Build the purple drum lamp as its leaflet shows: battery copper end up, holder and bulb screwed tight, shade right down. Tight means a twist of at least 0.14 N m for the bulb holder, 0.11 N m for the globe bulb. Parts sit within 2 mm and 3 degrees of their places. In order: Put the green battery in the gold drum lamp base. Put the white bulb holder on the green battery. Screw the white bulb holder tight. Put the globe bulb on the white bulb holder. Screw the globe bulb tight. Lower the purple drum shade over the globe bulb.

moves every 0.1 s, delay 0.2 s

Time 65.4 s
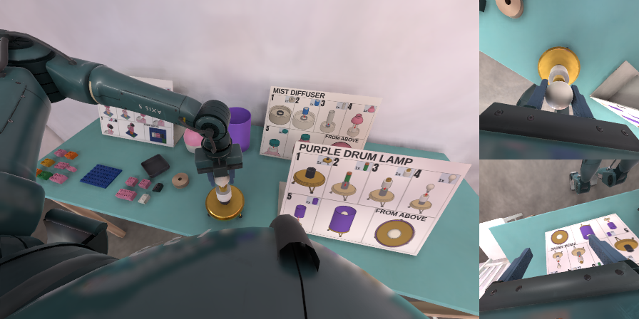C548 R604558266500600499403500525110e632531202 L487603317500600500599500513044e415526320 E514549

L500500500500555500500
L500500500500556500500e501499500
Re500498499 L500500500500557500500
L500500500500556500500
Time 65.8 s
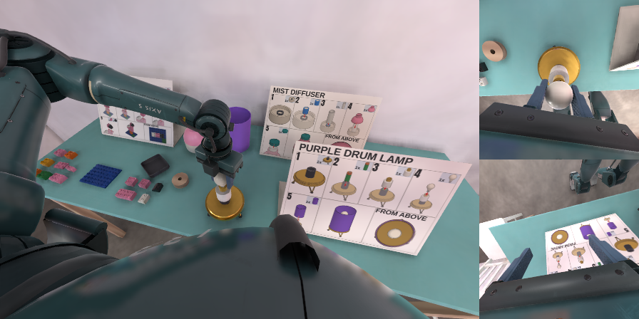C548 R604558266500600499403500525110e632532203 L487603317500600500581500441044e415526320 E514549

L500500500500556500500
L500500501501555500500
L500500501500556500500e499500500
L500500501500556500500
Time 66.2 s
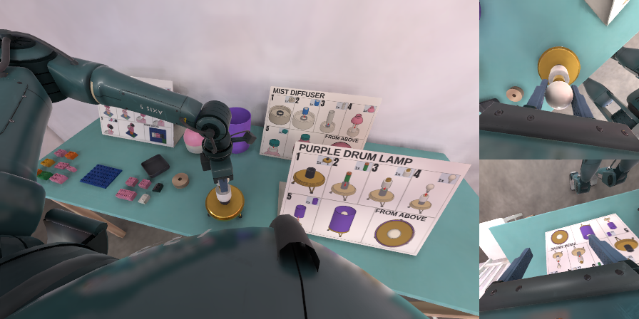C548 R604558266500600499403500525110e632532203 L488603317500600500513500401044e416526320 E514549

L500500501501557499500
L500500501500557499500e499498499
L500500502500556500500
L500500502501556500500
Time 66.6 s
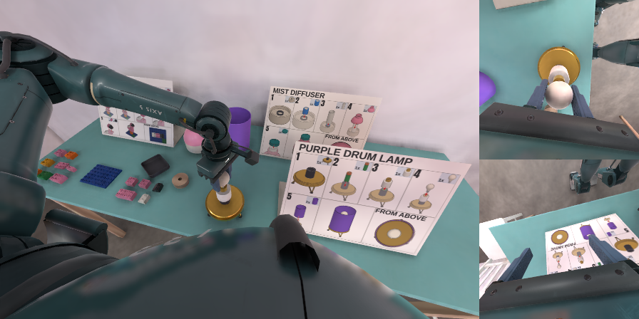C548 R604558266500600499403500525110e632532203 L488603317500600500437500423044e415527320 E514549

L500500502501556499500
L500500502500556499500e499498499
Re499497498 L501500502500557500500
L501501502501556500500
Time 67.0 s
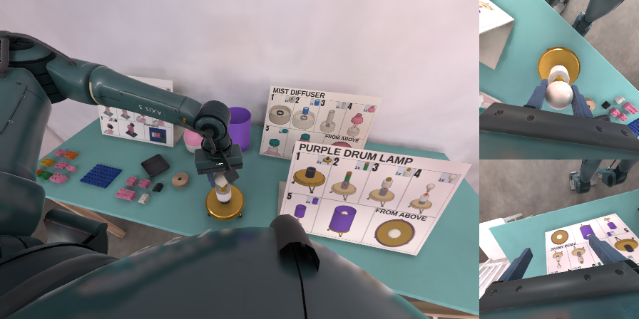C548 R604558266500600499403500525110e632532203 L487603317500600500400500492044e415526320 E514549

L501501502500556499500
L500501501500556499500
L501501501500552499500
L501500501500534499500
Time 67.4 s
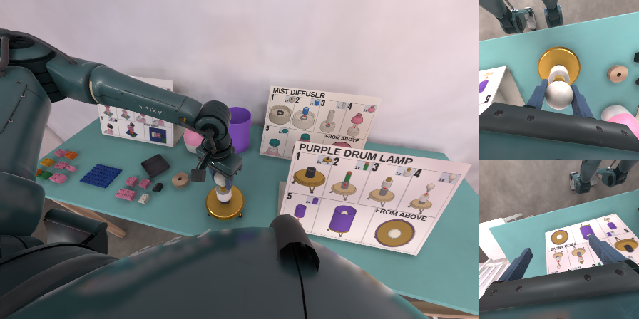C548 R604558266500600499403500525110e632531203 L487603317500600500425500567044e416526320 E514549

L501500501500513500500
hold
hold
L501500501500500499512
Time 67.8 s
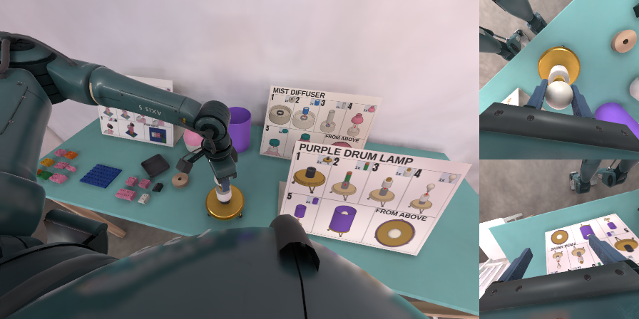C548 R604558266500600499403500525110e632531203 L487603317500600500458500591044e415527320 E514549

hold
hold
hold
L500500500500496500500e502496500
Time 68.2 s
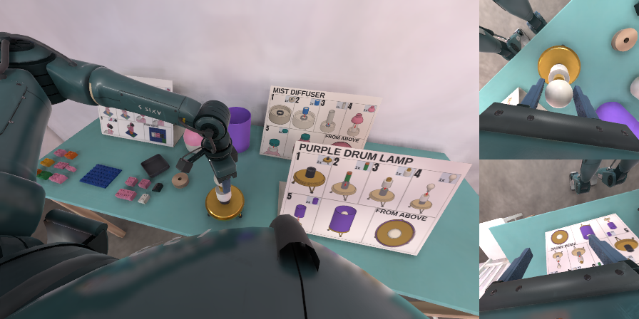C548 R604558266500600499403500525110e632531203 L488603317501600500458500591056e415527320 E514549

L500500500500476500500e502496500
L500500500500455500500
L499500499499444500500
L500500500499443500500e500500500
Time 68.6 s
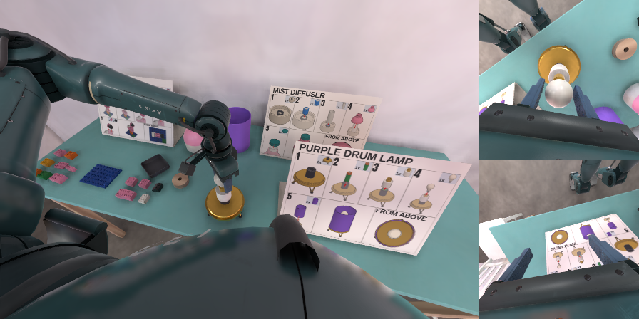C548 R604558266500600499403500525110e631531202 L488603317501600500439500579056e415526320 E514549

L500500500500442500500
L500500500500442500500
L500500500500442500500e501499500
L500500500500442500500
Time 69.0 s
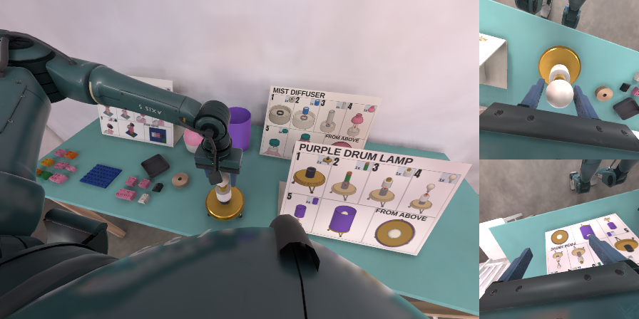C548 R604558266500600499403500525110e631531202 L487603317500600500400500509056e415526320 E514549

L500500500500442500500
L500500500500442500500e499498500
L500500500500442500500
L500500500500442500500
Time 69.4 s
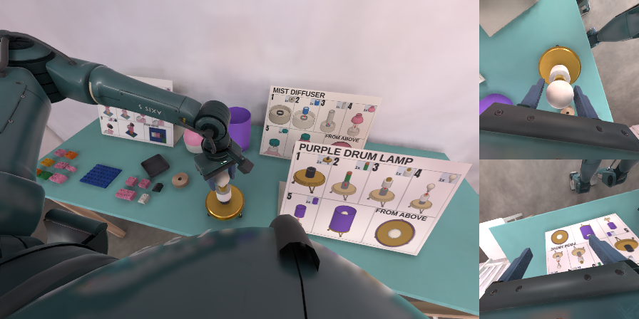C548 R604558266500600499403500525110e631531203 L487603317500600500426500433056e415526320 E514549

L500500500499442500500
L500500500500442500500e500498500
L500500500500442500500
L500499500500442500500
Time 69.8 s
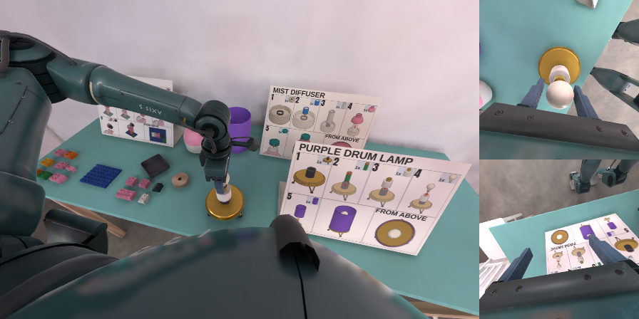C548 R604558266500600499403500525110e632531203 L487603317500600500501500400056e415526320 E514549

L500500500500442500500e500499500
L500500500500442500500
L500500500500442500500
L500500500500442500500e501499500
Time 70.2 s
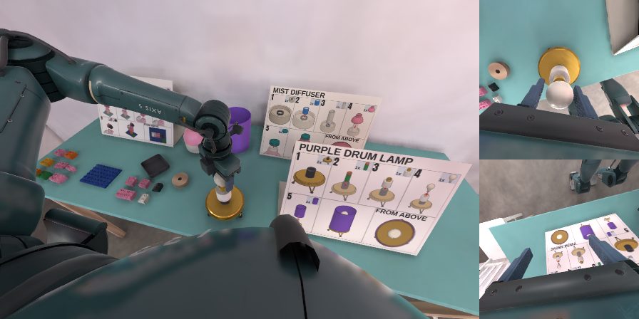C548 R604558266500600499403500525110e632531203 L487603317500600500575500433056e415526320 E514549

L500500500500442500500
L500500500500446500500
L500500500500465500500
L500500500500486500500
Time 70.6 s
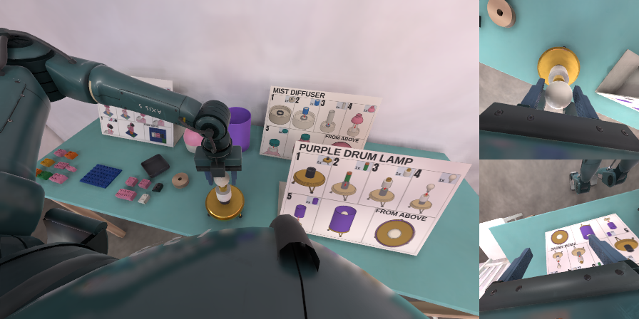C548 R604558266500600499403500525110e631531202 L487603317500600500599500510056e415526320 E514549

hold
L500500499500500500493
hold
L500500500500501500493
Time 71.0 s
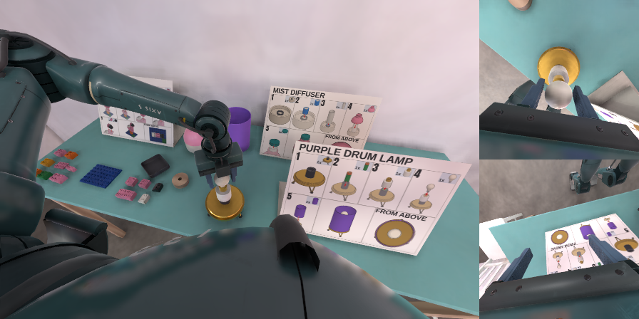C548 R604558266500600499403500525110e631531202 L487603317500600500595500531055e415526320 E514549

L500500500500501500493
L500500501500500500493
hold
L500500500500504500493
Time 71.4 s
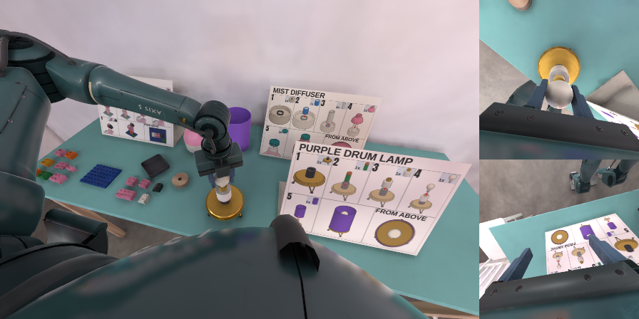C548 R604558266500600499403500525110e631531202 L487603317500600500595500531044e415526320 E514549

L500500500500523500504e502497500
L500500500500543500500
L500500501500554500500
L500501501500556500500
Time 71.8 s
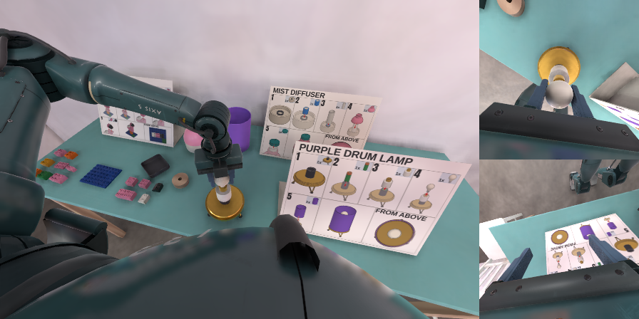C548 R604558266500600499403500525110e631531202 L487603317500600500600500510043e415526320 E514549

L500501501500556500500e501499500
L500501501500555500500
L500501501500556500500
L500501501500556500500
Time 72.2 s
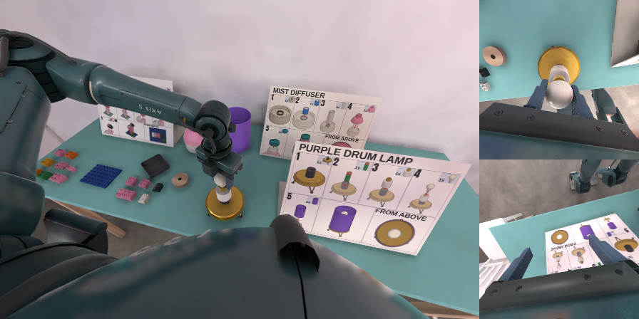C548 R604558266500600499403500525110e631531203 L487603317500600500576500435043e415526320 E514549

L500501501501556500500e501498500
L500501501501556500500
L500501501500556500500
L500501501500557500500
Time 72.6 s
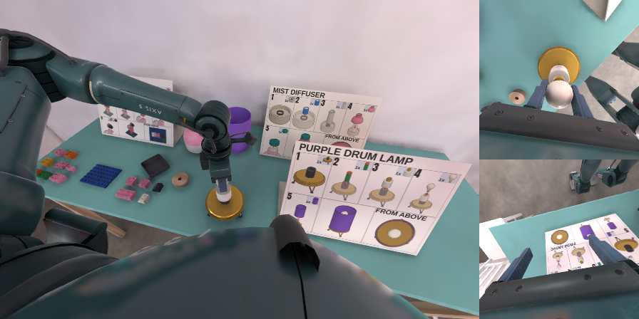C548 R604558266500600499403500525110e632531203 L487603317500600500506500400043e415526320 E514549

L500501501501557500500e499498500
L500502501500556500500
L500502501500556500500
L500502501500556499500
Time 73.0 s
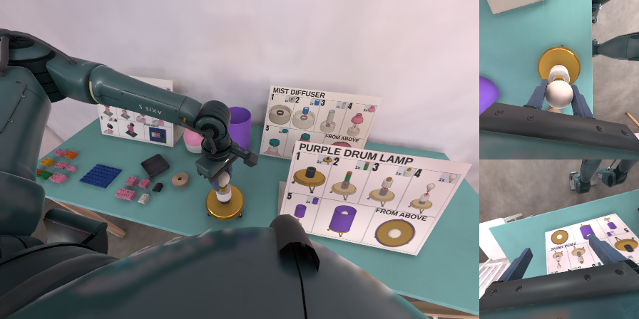C548 R604558266500600499403500525110e632532203 L487603317500600500431500427043e415526320 E514549

L500502501500556499500e501500500
Re500499499 L501502501500556500500
L501502501500556499500
L501502501500556499500
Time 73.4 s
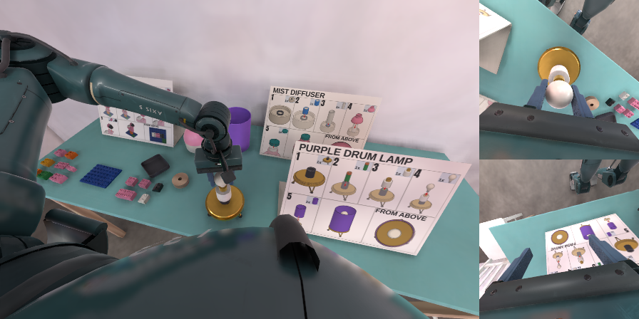C548 R604558266500600499403500525110e631531203 L487604317500600500400500499043e415527320 E514549

L501502501500556499500e500500500
L501502501500553499500
L501502501500535499500
L500502500500514500500
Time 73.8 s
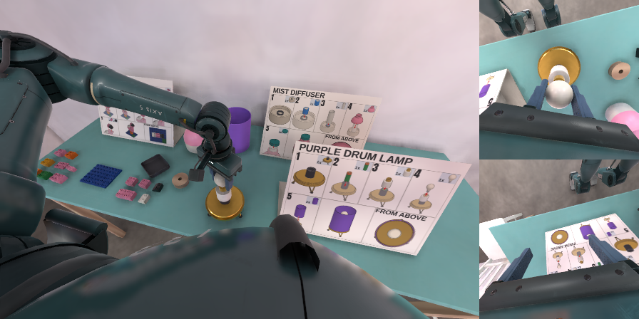C548 R604558266500600499403500525110e632532203 L487604317500600500430500571043e416527320 E514549

hold
hold
L499502500500501500512
hold
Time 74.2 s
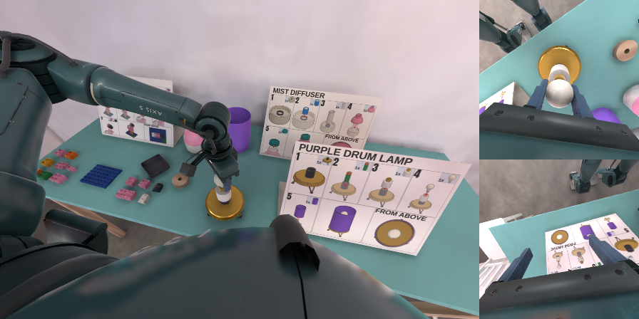C548 R604558266500600499403500525110e631531203 L488604317501600500445500584043e415527320 E514549

hold
hold
hold
hold
L500484500
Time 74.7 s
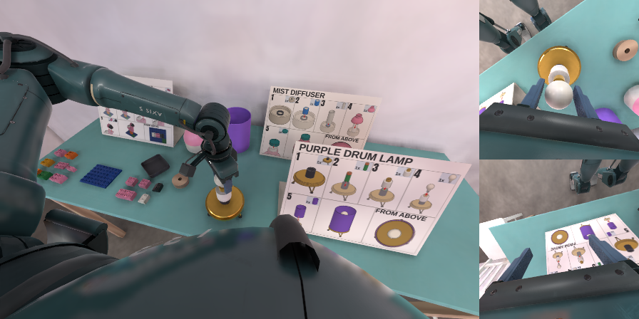C548 R604558266500600499403500525110e631531202 L487604317501600500446500584055e415527320 E514549

L500468500
L501460500500497500500
L500463502500492500500e497479493
L501470512500479500500
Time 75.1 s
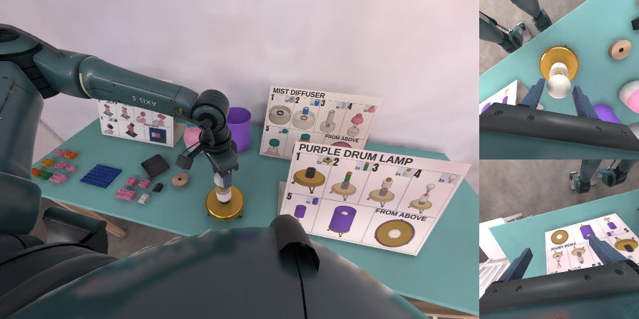C548 R604558266500600499403500525110e631531202 L487596317501600500446500584055e414524319 E514549

L501478524499465501500
L502488537499457501500
L502497546500456500494
L503505549500457500500e512499505
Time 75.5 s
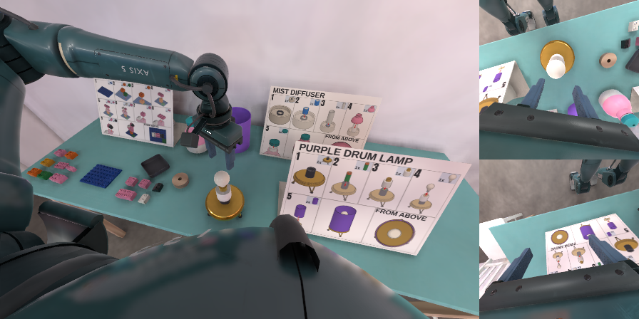C548 R604558266500600499403500525110e632532203 L488584324500600500419500559055e413517317 E514549

L503508550500457500492
L503510550501457500500
L502513550501456500492
L502514549501456500500
